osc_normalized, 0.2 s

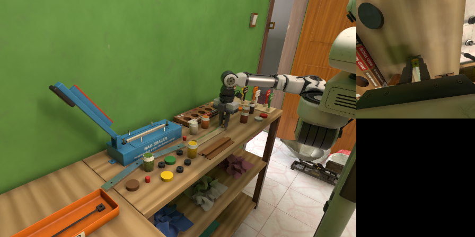R 630 -120 28, -1 -1 -100, -100 -1 1, 17. Base. Camera 149 743 495, 61 -67 -42, -73 -68 4

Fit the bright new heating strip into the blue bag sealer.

[0.002, 0.004, 0.109, 0.000, 0.000, 0.000, 0.83, 0.000, 0.000, 0.000]
